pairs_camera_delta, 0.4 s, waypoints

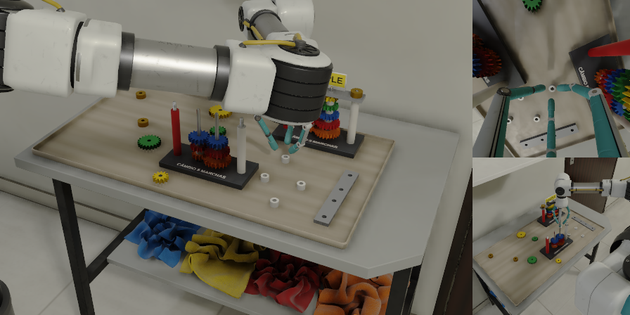R 106 -28 1288, -1 84 55, 99 -9 14, 28, tips 0 -21 199, 17 10 199, -18 10 199. Base. Camera 739, 0 -83 -55

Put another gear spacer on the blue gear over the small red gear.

position x=+4 y=+4 z=+2 rotation rx=+0.5 ry=-0.3 rz=-0.4 grip=+1 thumb thumb_x=+0 thumb_y=+0 thumb_z=+0 index index_x=+0 index_y=+0 index_z=+0 middle middle_x=-1 middle_y=+0 middle_z=+0 | base forward=+0 left=+0 turn_left=+0.0
